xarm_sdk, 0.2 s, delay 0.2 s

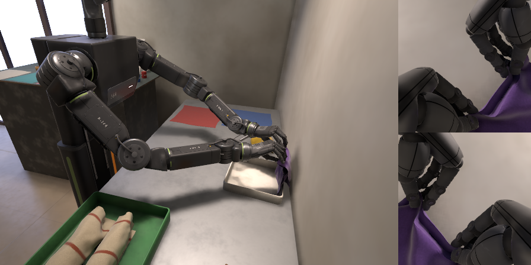R 735 -39 945, 82 6 -57, 54 27 80, 0, tips 14 34 104, 20 44 106, 4 45 104, -10 38 101, -23 40 92. L 745 42 945, 79 -22 -57, -47 37 -80, 0, tips 14 -34 104, 20 -45 106, 3 -44 104, -10 -37 101, -24 -40 92. Base. Camera 611 -725 1383, -21 85 -48, 97 25 3
right.set_servo_cartesian([735.4, -39.3, 944.9, 125.6, 11.1, 101.7])
right.set_gripper_position(0)
right.move_thumb(13.6, 34.1, 103.9)
right.move_index(19.6, 44.3, 106.2)
right.move_middle(3.6, 45.2, 103.9)
right.move_ring(-9.5, 37.7, 100.7)
right.move_little(-23.1, 39.8, 91.9)
left.set_servo_cartesian([744.7, 42.4, 945.0, -125.2, 11.2, -113.4])
left.set_gripper_position(0)
left.move_thumb(13.9, -34.1, 104.0)
left.move_index(19.7, -45.1, 106.4)
left.move_middle(3.0, -44.4, 103.8)
left.move_ring(-10.0, -37.3, 100.5)
left.move_little(-23.5, -40.3, 92.1)
base.move(0.0, 0.0, 0.0)

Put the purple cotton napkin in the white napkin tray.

right.set_servo_cartesian([711.3, -37.8, 933.9, 127.1, 10.8, 102.0])
right.move_thumb(15.3, 56.2, 92.9)
right.move_index(15.8, 26.4, 98.3)
right.move_middle(3.9, 42.0, 102.4)
left.set_servo_cartesian([720.3, 46.1, 933.0, -126.3, 11.0, -113.6])
left.move_thumb(15.3, -55.4, 94.0)
left.move_index(16.0, -29.1, 99.3)
left.move_middle(3.4, -40.8, 102.0)
left.move_ring(-10.2, -36.9, 101.0)
base.move(0.2, 0.0, 0.0)
